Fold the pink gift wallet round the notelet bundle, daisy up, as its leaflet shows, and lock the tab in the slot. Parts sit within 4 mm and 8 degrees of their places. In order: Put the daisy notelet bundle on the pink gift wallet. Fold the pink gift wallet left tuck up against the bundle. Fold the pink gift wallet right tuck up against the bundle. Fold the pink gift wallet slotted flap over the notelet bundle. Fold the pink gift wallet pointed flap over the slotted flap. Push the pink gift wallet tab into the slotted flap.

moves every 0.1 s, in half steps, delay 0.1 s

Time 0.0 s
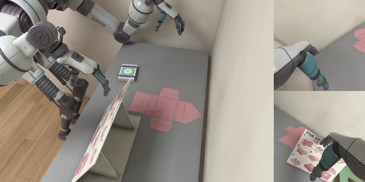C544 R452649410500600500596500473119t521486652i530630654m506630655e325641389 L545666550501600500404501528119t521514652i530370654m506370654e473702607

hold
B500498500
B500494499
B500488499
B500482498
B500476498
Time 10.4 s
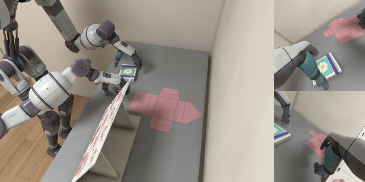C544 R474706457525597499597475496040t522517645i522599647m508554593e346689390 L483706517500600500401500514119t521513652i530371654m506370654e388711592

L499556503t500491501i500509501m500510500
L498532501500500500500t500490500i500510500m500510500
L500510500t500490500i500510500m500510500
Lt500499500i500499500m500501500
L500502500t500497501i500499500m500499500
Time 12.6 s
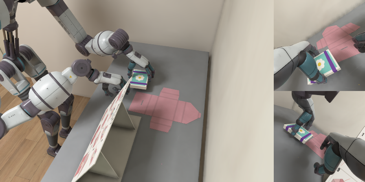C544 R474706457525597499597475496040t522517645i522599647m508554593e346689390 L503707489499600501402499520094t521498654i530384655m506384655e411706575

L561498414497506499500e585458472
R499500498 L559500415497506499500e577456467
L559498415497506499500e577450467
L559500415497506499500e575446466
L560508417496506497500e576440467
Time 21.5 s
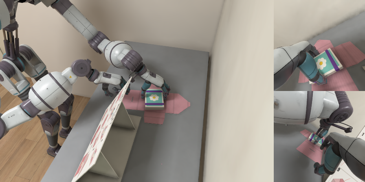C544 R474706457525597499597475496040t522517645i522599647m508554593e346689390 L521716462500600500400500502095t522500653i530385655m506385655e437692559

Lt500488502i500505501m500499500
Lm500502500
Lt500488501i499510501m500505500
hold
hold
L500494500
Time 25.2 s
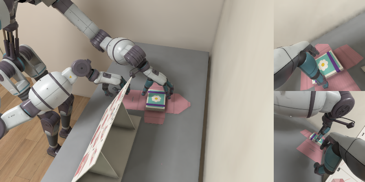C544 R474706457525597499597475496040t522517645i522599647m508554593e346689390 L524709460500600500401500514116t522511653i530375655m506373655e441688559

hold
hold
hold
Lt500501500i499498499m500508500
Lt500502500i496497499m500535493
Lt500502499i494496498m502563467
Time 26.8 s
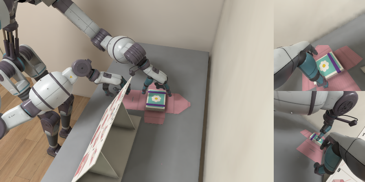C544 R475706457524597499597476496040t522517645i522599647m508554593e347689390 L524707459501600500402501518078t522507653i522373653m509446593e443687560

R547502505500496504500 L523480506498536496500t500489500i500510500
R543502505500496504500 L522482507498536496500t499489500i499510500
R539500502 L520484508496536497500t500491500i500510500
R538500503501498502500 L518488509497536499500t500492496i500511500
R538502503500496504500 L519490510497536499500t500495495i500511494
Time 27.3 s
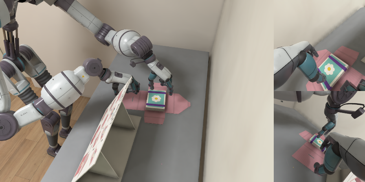C544 R487706458520598500598480500040t522517645i522599647m508554593e359689393 L530702460504600499413504549053t521490653i521389655m509446593e448683569

R536502504 L517496511497536499500t500496494i500505497
R533504503499498503500e531492504 L515500512497536499500t500498495i500504493
R530504500501498502500 L513502511498538501500t500496503i500506500m500500499
R528502501501498502500 L511502512498538501500t500501500i500500498
R524504503501498502500 L511506512498536501500t497500498i500499498e519476524
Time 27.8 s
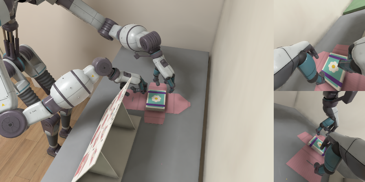C544 R496707459517599500599483502040t522517645i522599647m508554593e368687395 L534701463504600497434505575039t522483647i522402648m509446593e453677576

R524504503501498502500 L512508514498536501500t498501496
R521506501499498503500 L512508514496536502500t501500498m500500501
R518506500 L510512515496536502500
R516506501 L511512517498536501500
R514506502501498502500 L509512518498536501500
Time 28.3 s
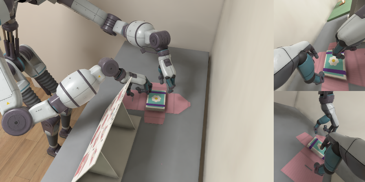C544 R502709459515599500599485504040t522517645i522599647m508554593e373686397 L536703466503600494462506592039t522483645i522401646m509446593e457672580

R512506501 L509516522498536501500
R509506500 L510518528498536501500
R505506502 L508522545494530501500
R503506501 L505524561487520500500
R501510502 L497522567475510500500
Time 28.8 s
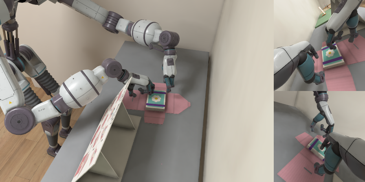C544 R504710459514599501599486504040t522517645i522599647m508554593e375686398 L539708473501600491493509599039t522483645i522401646m509446593e459668581

R501512502 L488512563469502500500
R500516500 L481514555466500500500
R499518498 L484516547466500500500
R499520498 L487524532476500501500
R500518500 L494524514487498500500
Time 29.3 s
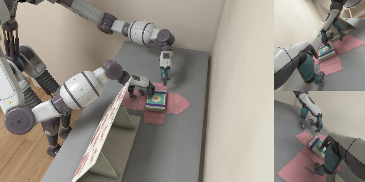C544 R505714460514599501599486504040t522517645i522599647m508554593e375687399 L536712488502594465498535594039t522483645i522401646m509446593e447679595

R500512500 L497518504494500501500
R499512498 L498512501
hold
Lt500501500
hold
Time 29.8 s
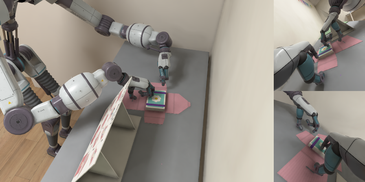C544 R505715460516599501599484504040t522517645i522599646m508554593e373688399 L535715490501591459498541591039t522482645i522401646m509446593e444682596

hold
L500502487
L498502474t500502500
L499504471
L498502479
L499500489
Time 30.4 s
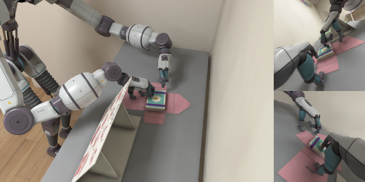C544 R505715460516599501599484504040t522517645i522599646m508554593e373688399 L534715486501591460498540591041t522484645i522401646m509446593e444682593

L500498491
L501492493t501498500
Ri500501501 L501486493
L501480493t501496500
L500476491
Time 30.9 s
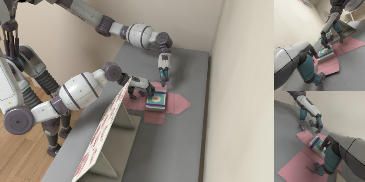C544 R505715460516599501599484504040t522517645i522599646m508554593e373688399 L534713485501592460498540592043t521486646i522401646m509446593e445681593

L499466485t501495499e507490505
L497458477
L495454469
L497462472t501499499
L503482510t500501500
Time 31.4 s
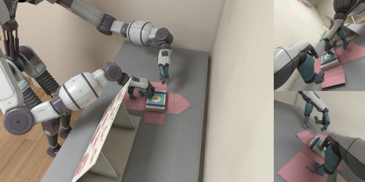C544 R505715459516599501599484504040t522517645i522599646m508554593e373688399 L533703480501591459498541591038t522481645i522401646m509446593e448679593

L510510549t500502500
L511540560
L510558545
L504558521
L502540504
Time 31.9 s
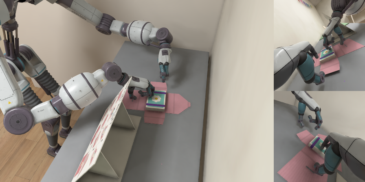C544 R505715460516599501599484504040t522517645i522599646m508554593e373688399 L535710490501591459498541591040t522483645i522401646m509446593e445680597

L502524499
L502512499
L503504501500498500500
hold
hold
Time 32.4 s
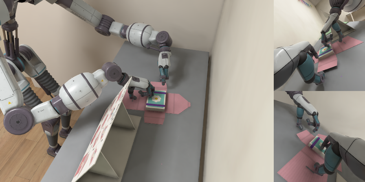C544 R505715460516599501599484504040t522517645i522599646m508554593e373688399 L535714490501591459497541591040t522483645i522401646m509446593e444681596

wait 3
L502502499
hold
hold
L503506492
L501508484
L500508482
L500502487
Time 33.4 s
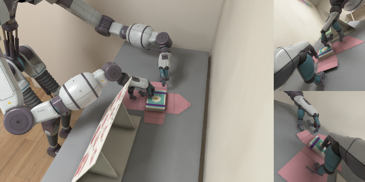C544 R505715460516599501599484504040t522517645i522599646m508554593e373688399 L535715488501591459497541591040t522483645i522401646m509446593e444682595

L498496492500502500500
L500492496
Ri500501502 L500490496500500500500
L500488491
R500512500 L499486489
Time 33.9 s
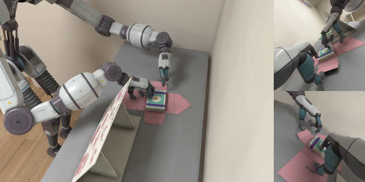C544 R505715460516599501599484504040t522517645i522599647m508554593e373688399 L534713486501591459498541591040t522483645i522401646m509446593e445681594

L500486487
L500486482
Ri500501500 L499488480
L498490479
L499494485
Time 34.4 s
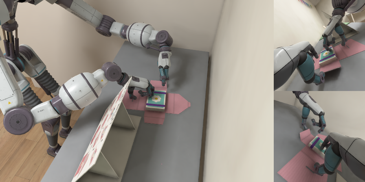C544 R505715460516599501599484504040t522517645i522599647m508554593e373688399 L534709482501591459498541591040t522484645i522401646m509446593e446681593

L503500505t500499501
L506512529
L509526538
L508534532e493502517
L506526520t500500499
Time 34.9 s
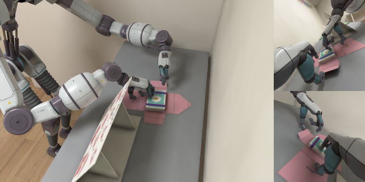C544 R505715460516599501599484504040t522517645i522599646m508554593e373688399 L534711487501591459498541591039t522483646i522401646m509446593e445681594

L503514510
hold
L503504501
hold
hold
L497506477
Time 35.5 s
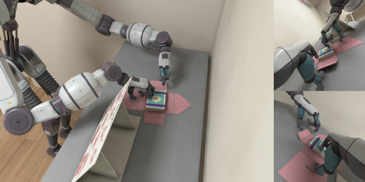C544 R505715460516599501599484504040t522517645i522599646m508554593e373688399 L535714489501591459498541591039t522483645i522401646m509446593e445681596

L494504454
L492482446
L494454449
L497444447
L495454439
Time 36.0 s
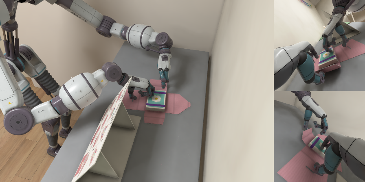C544 R505715460516599501599484504040t522517645i522599646m508554593e373688399 L533708477501591459498541591040t522483645i522401646m509446593e446681591

L498476431
L500496430502500499500
L501516441509500500500
L501528450516500501500
L501534459525500500500t500500501
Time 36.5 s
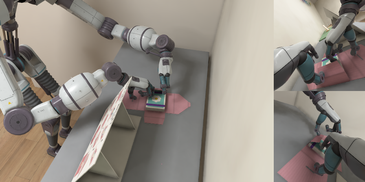C544 R505715460516599501599484504040t522517645i522599646m508554593e373688399 L533705461501593463498537593040t522483645i522401646m509446593e451678579

L499532460530500500500
L500518457531500499500
L501506454534500500500t500501500
L501494454535502502500t500502500
L500490457535504507500
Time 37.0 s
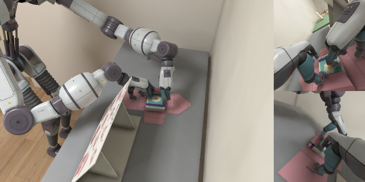C544 R505715460516599501599484504040t522517645i522599646m508554593e373688399 L532711451500600491498509600039t522483645i522401646m509446593e459670566

L499490462536506508500t500501500
L499490464535508511500
L499490464534510514500t500499500
L497492459534512514500
L489496445529510512500e500414369
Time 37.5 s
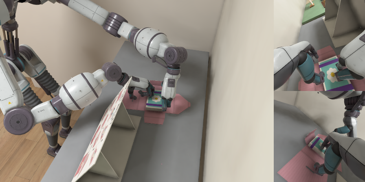C544 R505715460516599501599484504040t522517645i522599646m508554593e373688399 L531708443490597522506478597040t522483645i522401646m509446593e468653542

L482502431524508508500e488410364
L465518428517506502500e479434391
L449536432509502500500e477470431
L458544454504500500500e479490455
L482536478504502500500e481492458
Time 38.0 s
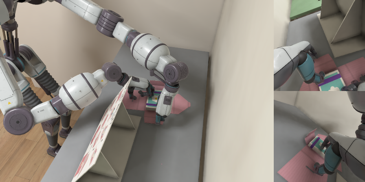C544 R505715460516599501599484504040t522517645i522600646m508554593e373688399 L522712426486591539512463592039t522483645i522401646m509446593e464635512

L496522493504502500500e487492471
Le493494486
Ri500499500 L502504499
hold
hold
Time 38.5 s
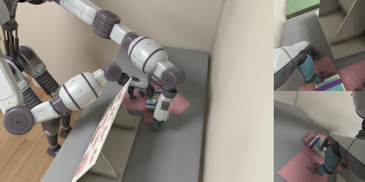C544 R505715460516599501599484504040t522517645i522599646m508554593e373688399 L521716425487590541513460591039t522483645i522401646m509446593e461633505

hold
L501504506
L503506514
L505506518i500499501e519506533
Ri500499501 L504506516i500498501e517500529
L504504512e510500520
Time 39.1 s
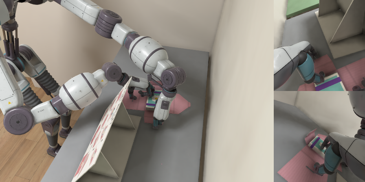C544 R505715460516599501599484504040t522517645i522600646m508554593e373688399 L521716426487590541513461591039t522483645i522401646m509446593e463634509

L503502510e505500509
L504496507i500502500e505496509
L504488507i500503500e508490511
Ri500499501 L502482508i500505500e513486516
L504478512502500499500i500507500e516484521
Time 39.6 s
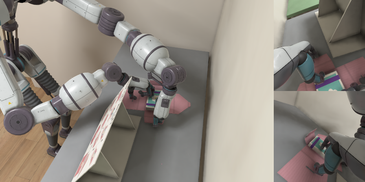C544 R505715460516599501599484504040t522517645i522599646m508554593e373688399 L521714428487590541513461591042t522483645i522396647m509446593e466633513

L504480516i501508499
L506484520i501510499
L507486526i501511499
L506488524
L503500501
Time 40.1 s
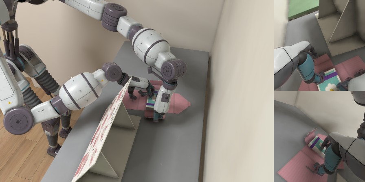C544 R505715460516599501599484505040t522517645i522599646m508554593e373688399 L522708431487590541513461591039t522483645i522400646m509446593e470631520

L497512472i500502500
L493530456i500499500
L493540461i499498500
L496532475i499496500
L501516488
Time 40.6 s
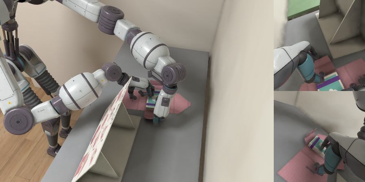C544 R505715460516599501599484505040t522517645i522599646m508554593e373688399 L521713426486590541513460591037t522483645i523405646m509446593e465631510

Li500497500
L502504499
hold
hold
hold
hold
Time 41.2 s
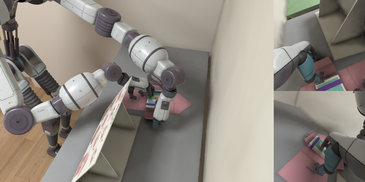C544 R505715460516599501599484505040t522517645i522599646m508554593e373688399 L521715424487590541513460591039t522483645i522401646m509446593e462631506

L506506524500498500500
L511504546
L514482558
L515454551e543486583
Ri499499501 L519446553e540476576
